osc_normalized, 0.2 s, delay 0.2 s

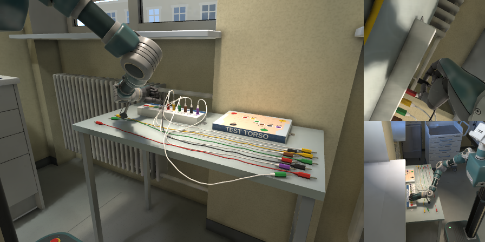R 602 -174 74, 62 -74 -26, 76 65 -1, 1, tips 17 35 106, 19 57 108, 7 46 62, -11 43 55, -23 42 51. Base. Camera -287 -780 338, 82 47 -32, 49 -87 1

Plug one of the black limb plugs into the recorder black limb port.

[0.000, 0.000, 0.000, 0.000, 0.000, 0.000, 1.00, 0.004, 0.020, -0.013, 0.004, -0.019, -0.012, 0.000, 0.000, 0.000, 0.000, 0.000, 0.000, 0.000, 0.000, 0.000, 0.000, 0.000, 0.000]
